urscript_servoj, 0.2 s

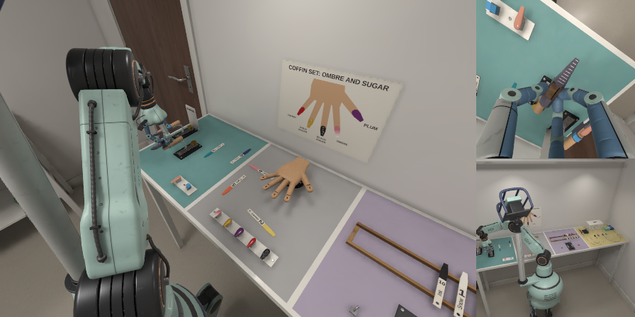R joints -60 33 76 -15 72 -27, 292 469 955, 3 -12 -99, -3 99 -12, 14, tips 0 -22 147, 7 9 143, -8 9 142. Torso joints 202. Base. Camera 22 -243 1449, 51 55 -66, 69 -72 -6
servoj([-1.0467, 0.5829, 1.3231, -0.2544, 1.2485, -0.4642])
rq_move(230)
set_thumb([0.000, -0.022, 0.147])
set_index([0.007, 0.009, 0.143])
set_middle([-0.008, 0.009, 0.142])
set_torso([0.202])
set_base([0.000, 0.000, 0.0000])

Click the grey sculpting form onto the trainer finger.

servoj([-1.0518, 0.5777, 1.3404, -0.2661, 1.2308, -0.4510])
rq_move(255)
set_thumb([0.000, -0.010, 0.142])
set_index([0.005, 0.001, 0.140])
set_middle([-0.007, 0.003, 0.141])
set_base([0.000, 0.000, -0.0002])
